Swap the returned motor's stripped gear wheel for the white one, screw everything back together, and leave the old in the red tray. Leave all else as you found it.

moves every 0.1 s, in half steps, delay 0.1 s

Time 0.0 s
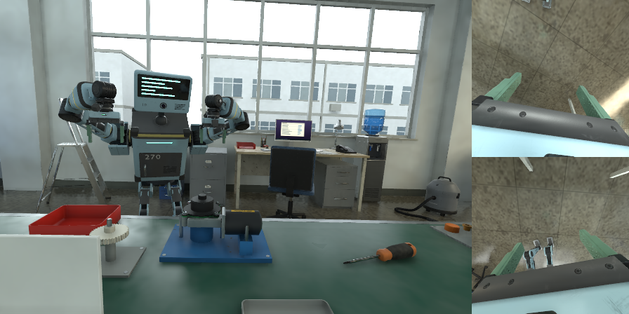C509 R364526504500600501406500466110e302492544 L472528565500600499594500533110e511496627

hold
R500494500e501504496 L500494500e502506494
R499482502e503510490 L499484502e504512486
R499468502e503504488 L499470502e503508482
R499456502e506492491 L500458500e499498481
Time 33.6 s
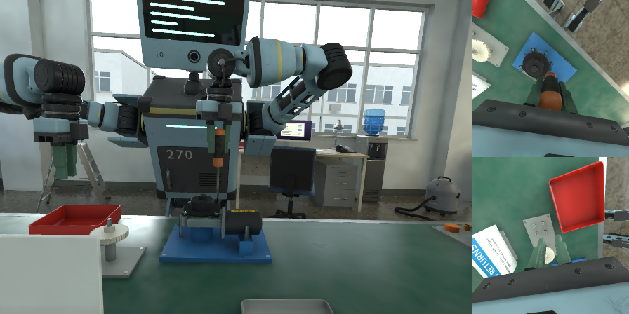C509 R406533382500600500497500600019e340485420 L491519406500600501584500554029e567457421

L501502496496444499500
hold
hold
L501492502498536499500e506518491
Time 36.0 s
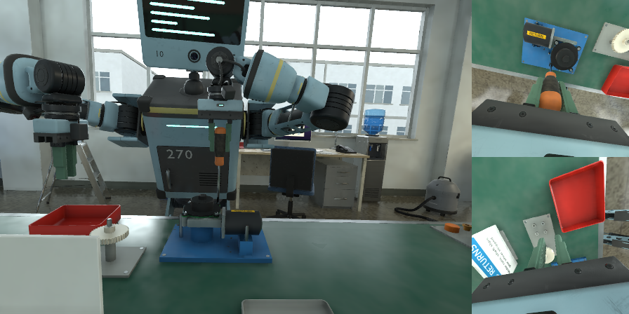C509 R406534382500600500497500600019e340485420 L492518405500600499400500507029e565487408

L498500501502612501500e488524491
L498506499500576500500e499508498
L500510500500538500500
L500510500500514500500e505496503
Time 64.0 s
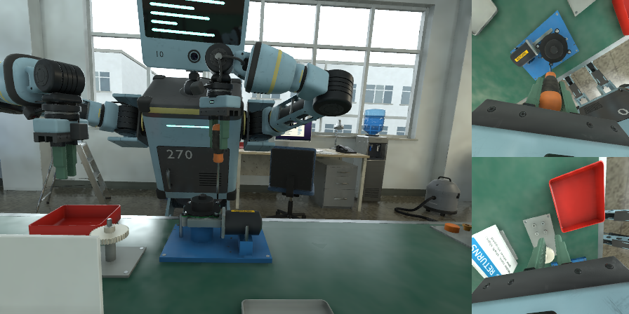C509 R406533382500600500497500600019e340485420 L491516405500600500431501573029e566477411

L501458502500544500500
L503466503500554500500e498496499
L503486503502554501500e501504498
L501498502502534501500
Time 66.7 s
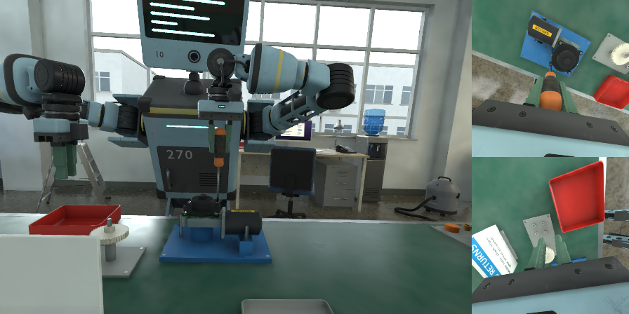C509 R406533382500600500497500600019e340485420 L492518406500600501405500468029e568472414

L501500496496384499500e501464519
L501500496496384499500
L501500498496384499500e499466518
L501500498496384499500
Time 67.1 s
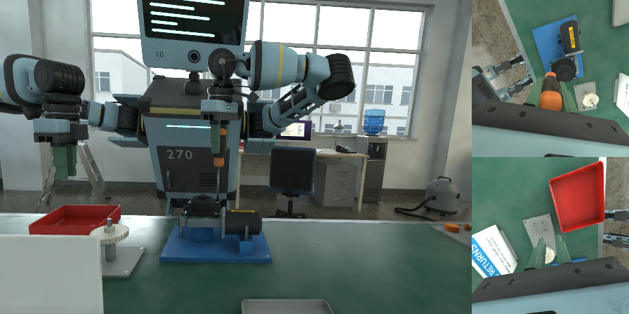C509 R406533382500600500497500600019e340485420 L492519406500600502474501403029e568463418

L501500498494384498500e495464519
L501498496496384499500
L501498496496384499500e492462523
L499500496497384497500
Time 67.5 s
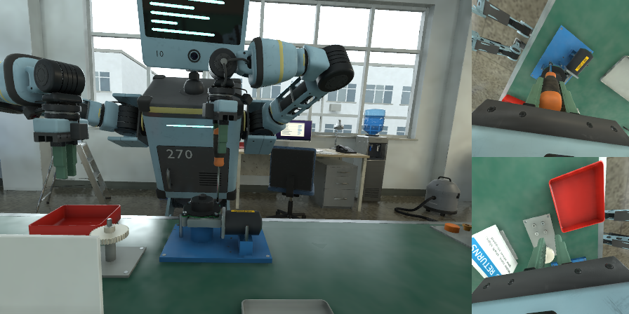C509 R406533382500600500497500600019e340485420 L492519406499600502548502413029e568459421

L499498498495386497500e485458525
L501498496495386497500
L501498496496384499500e484458529
L501498496496384499500
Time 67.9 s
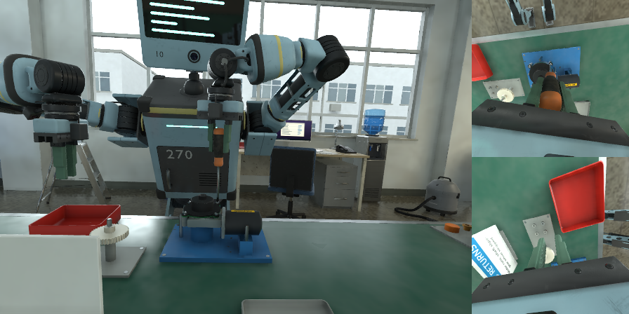C509 R406533382500600500497500600019e340485420 L492519406499600501598501481029e566451426

L499498496497384497500
L499498496497384497500e483472518
L499498496496392499500e491484512
L501498498496432499500
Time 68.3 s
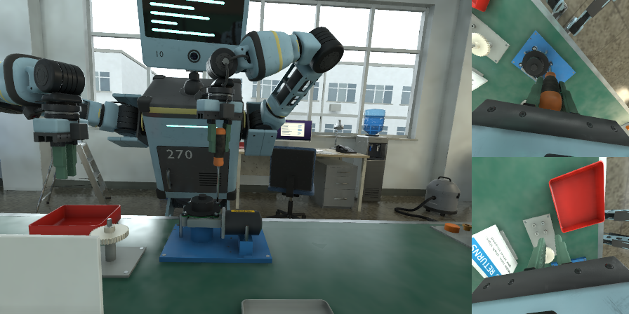C509 R406533382500600500497500600019e340485420 L491519406500600501578499562029e562444430

hold
hold
hold
L500492500498536499500e520538472
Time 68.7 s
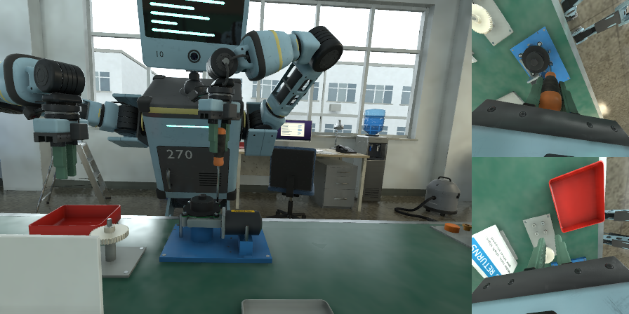C509 R406533382500600500497500600019e340485420 L491519406500600501564500577029e562443431

L502486501498572499500e527556462
L504492499498596499500e520544472
L502498501501610498500e512536476
L499500502501616498500
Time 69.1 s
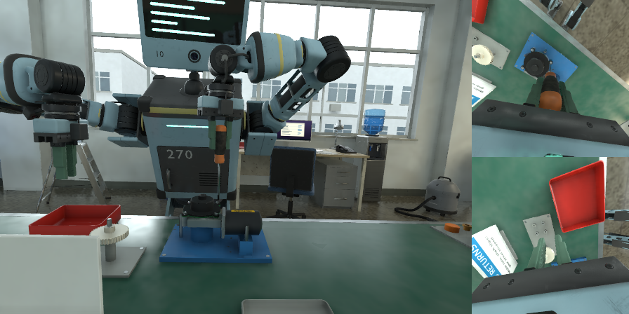C509 R407533382500600500497500600019e340485420 L492516406500600499595501530029e566451426

L499502502502618501500e508536477
L502502501502618501500
L502500499500616500500e505534481
L502500499501616498500
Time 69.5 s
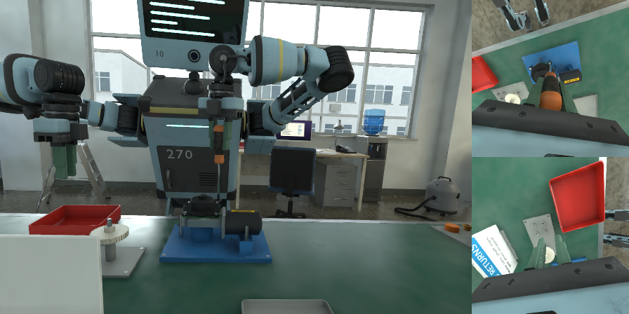C509 R407533382500600500497500600019e340485420 L492517406500600500584500445029e568459421

L500500500501618498500e500528484
L498502499500618500500
L499502498500618500500e500530484
L501502498500618500500
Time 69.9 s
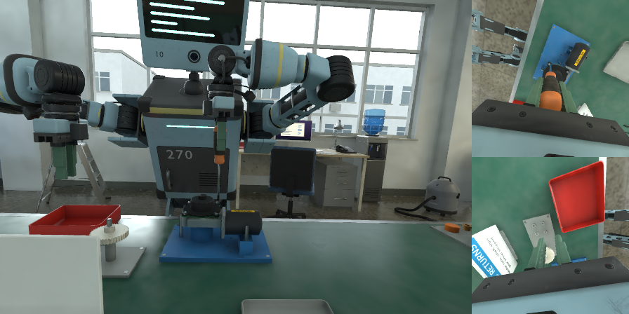C509 R406533382500600500497500600019e340485420 L492517406500600499511499401029e568467417

L500500500502618501500e498530485
L498500499502616501500
L498500499500616500500e495526486
L498502499500618500500
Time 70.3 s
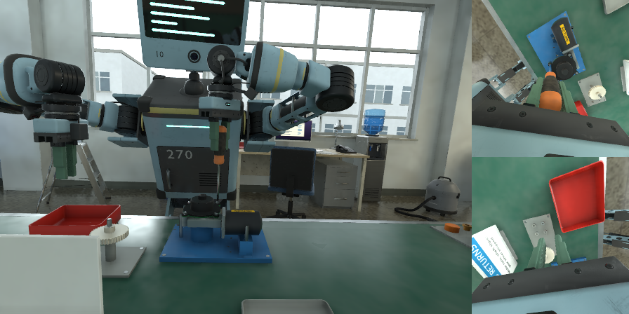C509 R406533382500600500497500600019e340485420 L492517405500600500423500437029e568475412

L498500499500618500500e493530486
L498500499500618500500
L498500501500618500500e495526488
L499500502502618501500
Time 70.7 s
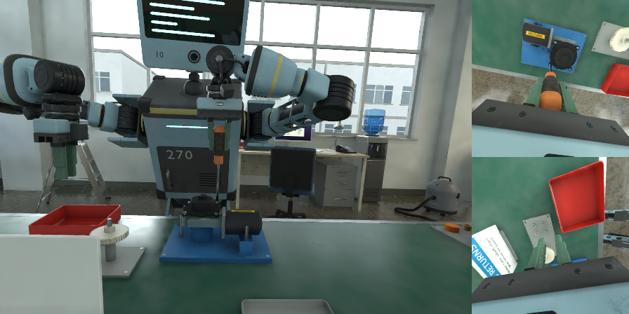C509 R406533382500600500497500600019e340485420 L491517405500600499402500520029e566481409

L499502502502610501500e494520492
L500508500500576500500
L500508500500538500500e500502500
L499506502500514500500e499494502
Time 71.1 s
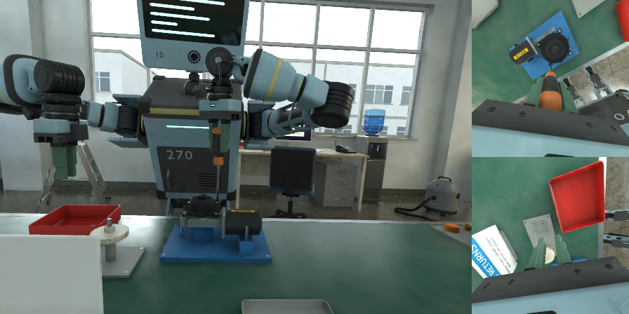C509 R406533382500600500497500600019e340485420 L491518405500600500428500569029e565485408

L500504500
hold
L500502500500500500500
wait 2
L501502498500452500500e509464515
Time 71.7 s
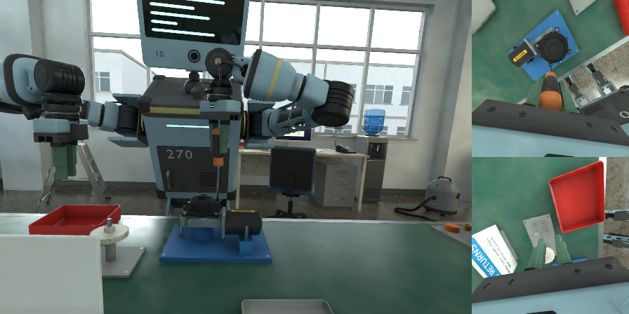C509 R406533382500600500497500600019e340485420 L491518406500600500430500572029e565484408

L501500498498402499500
L501500498498384499500e510462517
L501500498498384499500
L501500498498384501500e506468516
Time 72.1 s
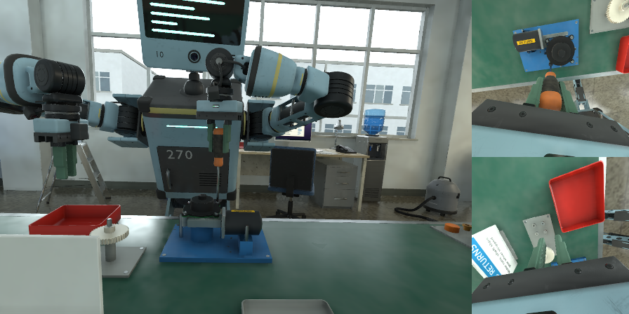C509 R406533382500600500497500600019e340485420 L492518406500600500403500523029e567477411

L501500498496386499500
L501500498496390499500
L501500496496396499500
L503500497496396499500
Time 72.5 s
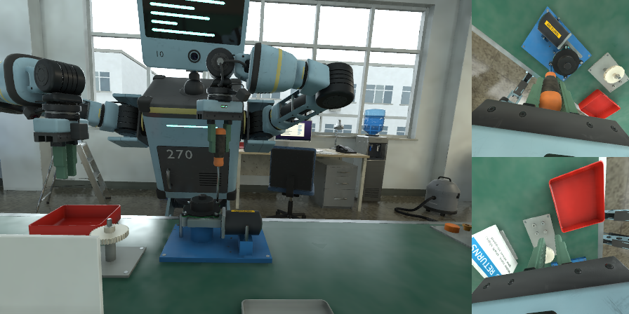C509 R406533382500600500497500600019e340485420 L492518406500600501419501442029e568471414

L503500497496388499500
L502500499496384499500e502470517
L501500498496384499500
L501500498497384497500e497464518
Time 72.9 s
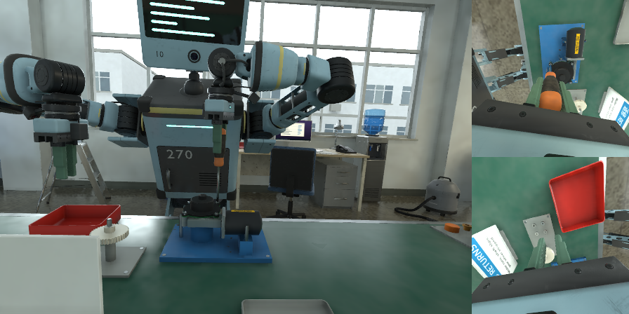C509 R406533382500600500497500600019e340485420 L492518406499600501499501400029e569465417

L501500496497386497500
L501498496497384497500e494462521
L501498498495384497500
L501498498495384497500e490460522
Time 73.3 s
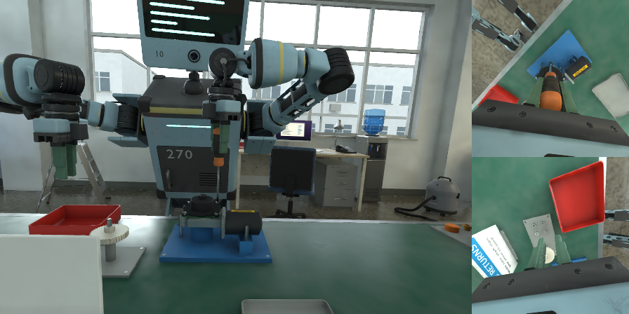C509 R406533382500600500497500600019e340485420 L492518406499600502576502435029e567458421

L501498496497384497500
L501498496497386497500e488460524
L501498498497386497500
L501498498497386497500e482458528
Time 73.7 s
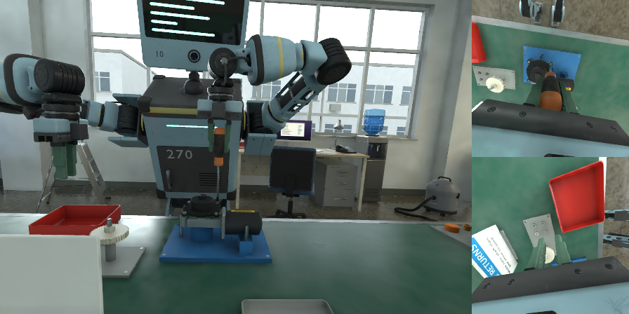C509 R406533382500600500497500600019e340485420 L492518406499600501600501505029e566452425

L501498498496386499500
L501498498496418499500
L501498498496466499500
hold
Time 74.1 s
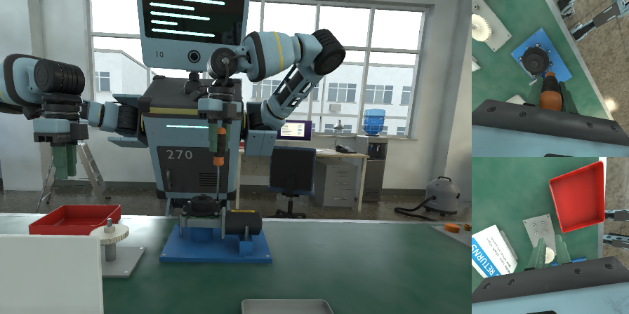C509 R406533382500600500497500600019e340485420 L491518406499600501569500573029e563445430

hold
L500494500499536498500e512528478
L499488502499572498500
L501492502500596500500
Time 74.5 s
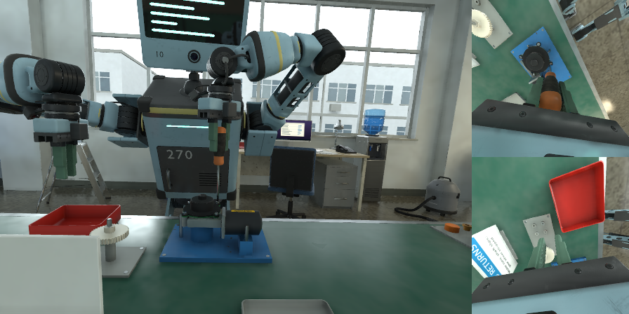C509 R406533382500600500497500600019e340485420 L491517406500600500579500562029e565450427

L501498502500610500500
L501500502501616498500
L502500501501618498500e508534479
L502502499502616501500
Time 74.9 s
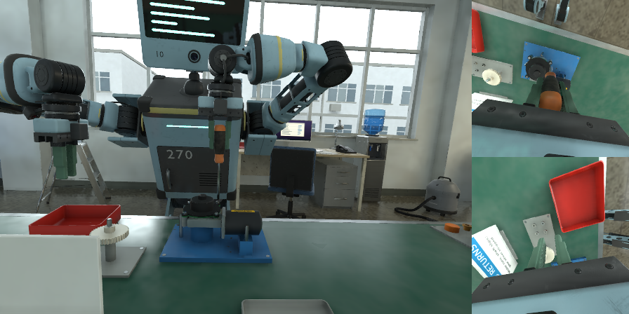C509 R406533382500600500497500600019e340485420 L492516406500600499599500484029e568458421

L502502499502618501500e505534481
L502500499501618498500
L501500498501616498500e501530482
L500502500500618500500
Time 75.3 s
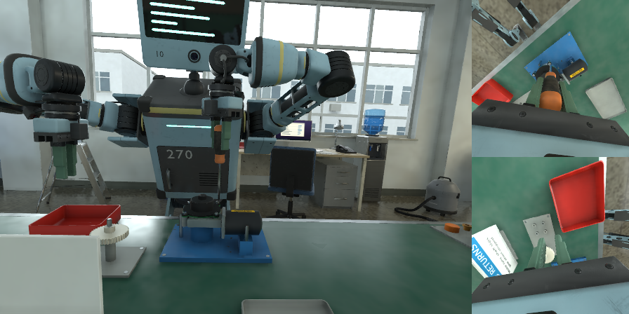C509 R407533382500600500497500600019e340485420 L492516406500600499559500420029e569464418

L501502498500618500500e500528485
L501500498500618500500
L498500499502618501500
L498502499502618499500e494528484
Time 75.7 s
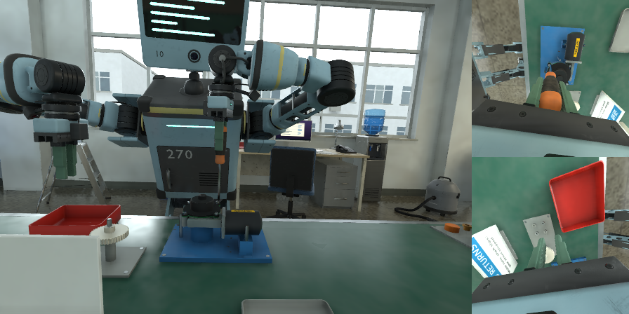C509 R407533382500600500497500600019e340485420 L492517406500600499475499403029e569471415

L499502498500618500500
L496500499500618500500
L498500499500618500500e493526488
L498500499500618500500
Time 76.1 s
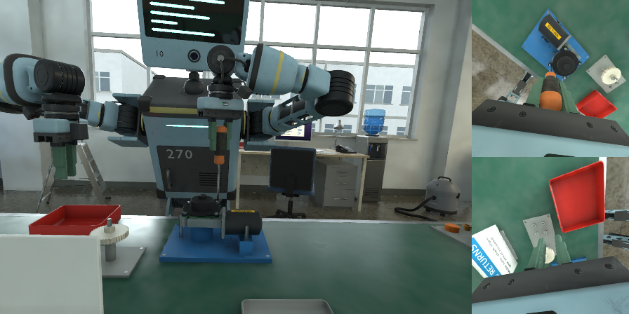C509 R407533382500600500497500600019e340485420 L492517405500600500405500468029e567479410

L498500501502618501500e493528488
L498500501502616501500
L498502501500610500500e492524490
L498506501500576500500e497512495
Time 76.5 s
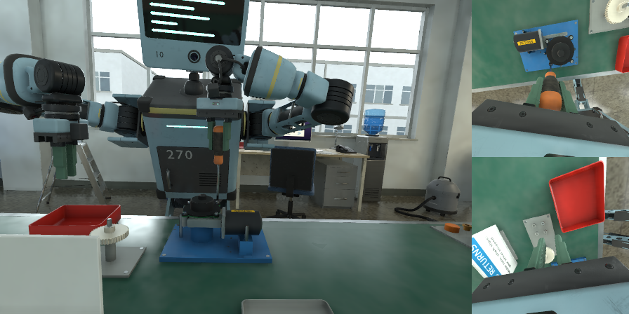C509 R406533382500600500497500600019e340485420 L491517405500600500410500543029e565484408

L500508500500538500500e502502501
L500508500500514500500e503496503
hold
hold
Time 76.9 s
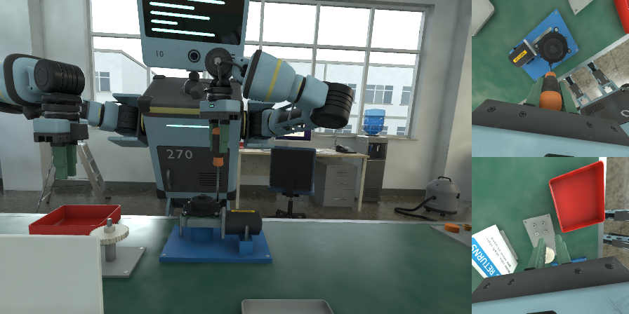C509 R407533382500600500497500600019e340485420 L491518406500600500432500574029e565485408

hold
L501500498499452502500e512466516
L502500499498402501500
L502500499498384499500e512462518
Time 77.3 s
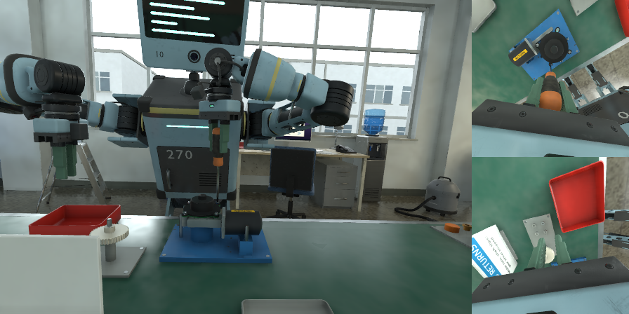C509 R407533382500600500497500600019e340485420 L491518405500600500417500555029e567480410

L502500499498384499500
L502500499498384499500e506466516
L502500499498384499500
L502500499496384499500
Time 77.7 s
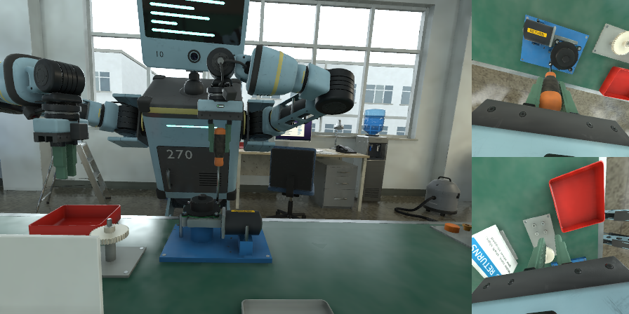C509 R406533382500600500497500600019e340485420 L492518406500600501402500482029e568474413

L501500498497386497500
L501500498497390497500
L502500499497394497500
L502500499496394499500e500472515
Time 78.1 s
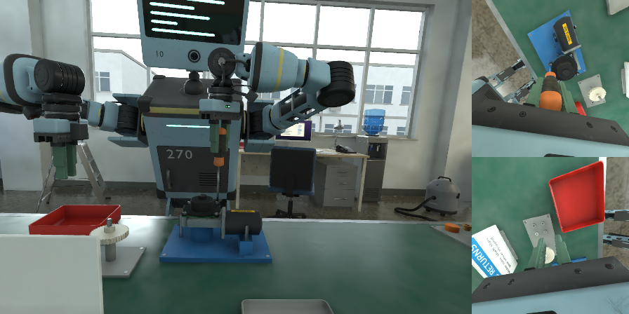C509 R406533382500600500497500600019e340485420 L492518406500600501458501409029e569469415

L502500499497390497500
L502500499497386497500e495462519
L501498498497384497500
L501498498497384497500
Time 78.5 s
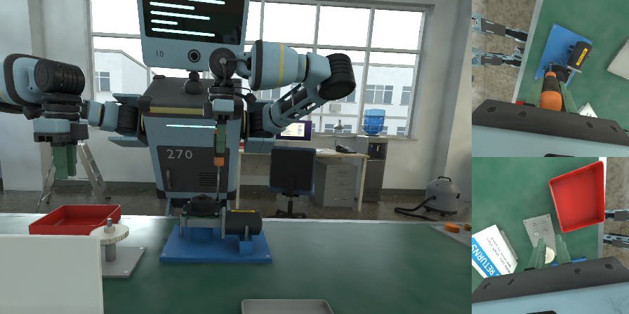C509 R406533382500600500497500600019e340485420 L492518406499600501539501408029e569462419

L501498498497382497500e491464518
L501500498497384497500e490458522
L501498498497384497500
L501498498499384498500e486460523
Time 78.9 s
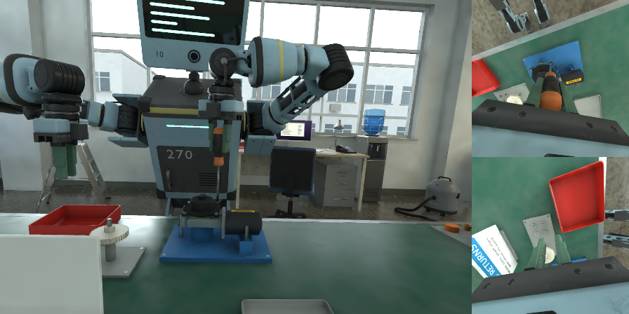C509 R406533382500600500497500600019e340485420 L492518406499600501596501471029e567455423

L501498498499384498500
L501498498499384498500e483458526
L499498498499386498500
L499498498497418497500
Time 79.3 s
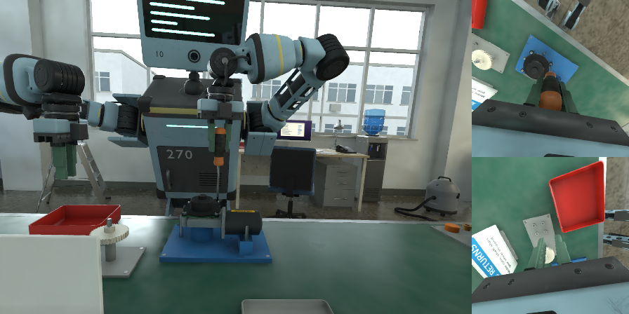C509 R406533382500600500497500600019e340485420 L491518406499600501583500555029e564447428

L501498498496466499500
hold
L501500498
L500500500498500499500
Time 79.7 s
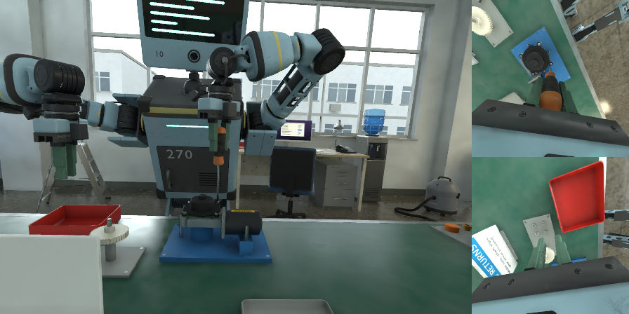C509 R406533382500600500497500600019e340485420 L491518406500600500566500575029e563445429

hold
hold
L500496500500526500500e510524484
L502490501500560500500e520546470
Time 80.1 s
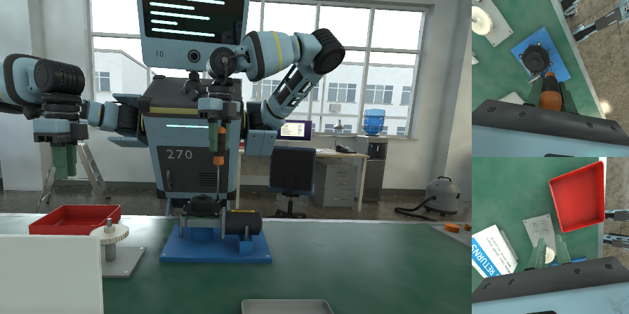C509 R406533382500600500497500600019e340485420 L491518406500600500568500573029e564447428

L504490501500588500500e518548470
L504496501500606500500e512538476
L501500502501614498500
L502500501501618498500e506534479
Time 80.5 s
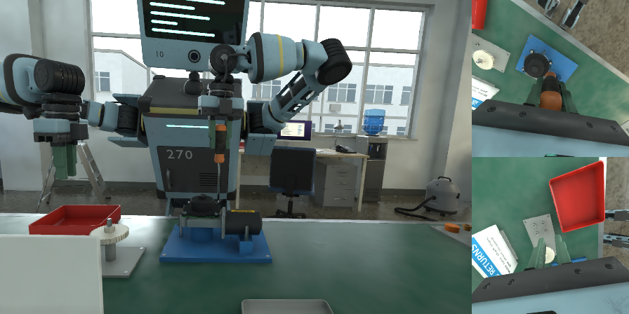C509 R407533382500600500497500600019e340485420 L492516406500600499599500513029e568456422

L502500499502618499500
L502502499502618501500e505534481
L501502498500618500500
L501500498500618500500e500528484
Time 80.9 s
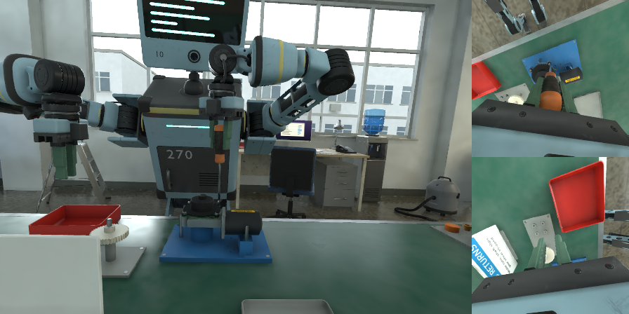C509 R406533382500600500497500600019e340485420 L492516406500600500580500439029e569462419

L501500498500618500500
L501500498500616500500
L499502498500618500500e496528484
L499502498500618500500
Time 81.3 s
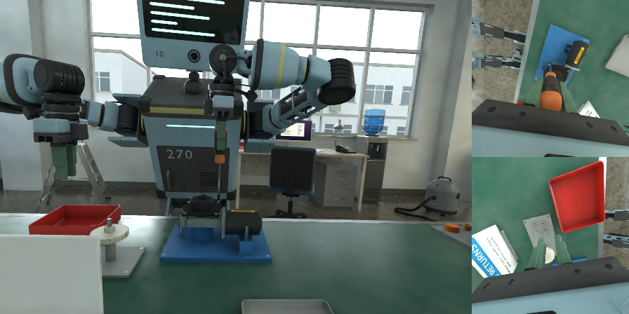C509 R406533382500600500497500600019e340485420 L492516405500600500493500400029e569471415

L498500499501618498500
L498500499501618498500e492530483
L496502499500616500500
L496500501502616501500e493524488
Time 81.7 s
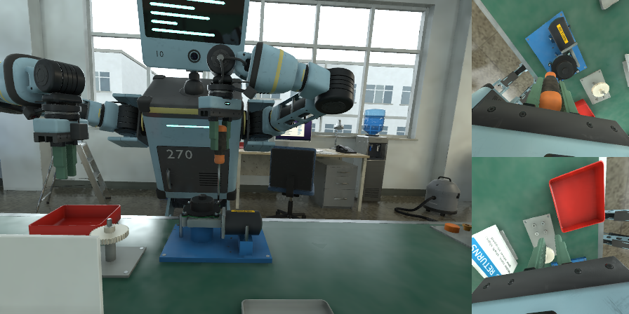C509 R406533382500600500497500600019e340485420 L492516405500600499424500434029e567476412

L498500501502618501500
L498500501502618501500e491528487
L498502501500618500500
L498500501500616500500e490524489
